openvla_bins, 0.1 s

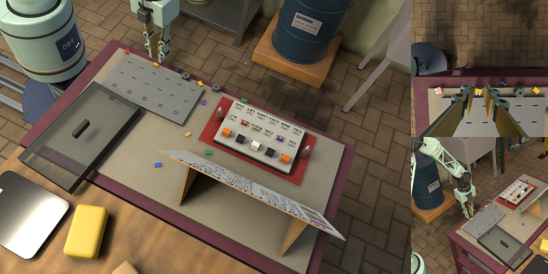R -159 -281 1153, -8 50 86, 83 52 -22, 25. Base. Camera 1800, 8 -49 -87

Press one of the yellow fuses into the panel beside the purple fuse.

128 128 128 128 128 128 36 128 128 128
